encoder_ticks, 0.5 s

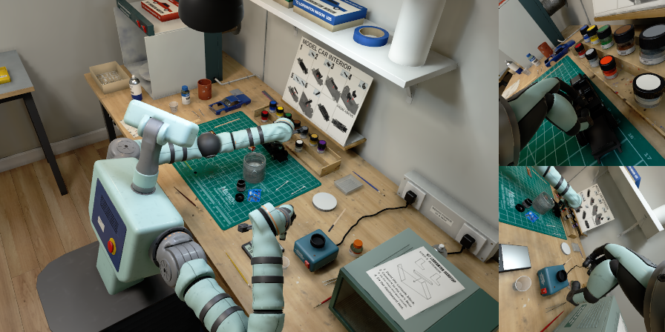R joints 2 88 62 138 127 -93 43, 398 -303 1025, 28 -6 -96, 81 55 21, 20, tips 14 17 91, 14 62 91, 5 36 62. L joints 95 15 -24 29 42 -120 149, 758 201 819, 23 -2 -97, -5 -100 1, 1, tips 15 -28 91, 16 -47 92, 6 -37 53. Torso joints 112. Base. Camera -123 -836 1889, 44 61 -66, 83 -56 3
2069,3054,2758,3615,3488,994,2541,20,14,17,91,14,62,91,5,36,62,3132,2223,1777,2374,2521,679,3740,1,15,-28,91,16,-47,92,6,-37,53,112,0,0,2048

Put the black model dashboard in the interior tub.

2069,3052,2758,3614,3488,993,2539,21,14,16,91,14,63,92,5,36,62,3033,2245,1792,2564,2509,635,3816,0,16,-35,88,17,-40,89,5,-37,53,112,0,0,2048
